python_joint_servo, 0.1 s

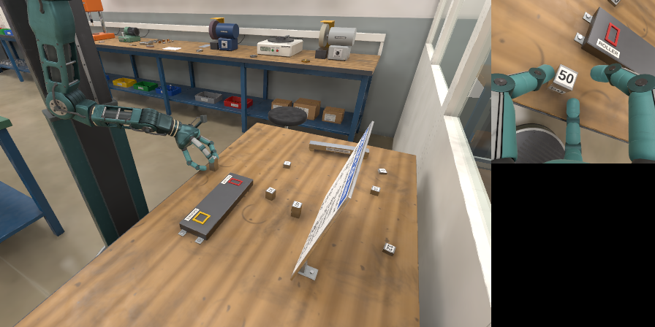R joints -44 -21 105 37 -30 75, 350 232 43, 73 21 -64, 28 -96 0, 50, tips 0 -35 152, 28 16 152, -28 16 152. Torso joints 811. Base. Camera 999 -227 540, -60 59 -55, 71 71 -1
arm.servo_j([-0.761, -0.368, 1.831, 0.644, -0.525, 1.314])
arm.gripper.move(0.050)
arm.move_thumb(0.000, -0.035, 0.152)
arm.move_index(0.028, 0.016, 0.152)
arm.move_middle(-0.028, 0.016, 0.152)
torso.move(0.811)
base.move(0.000, 0.000, 0.000)

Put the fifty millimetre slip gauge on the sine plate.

arm.gripper.move(0.042)
arm.move_thumb(0.000, -0.036, 0.152)
arm.move_index(0.024, 0.013, 0.152)
arm.move_middle(-0.022, 0.013, 0.152)
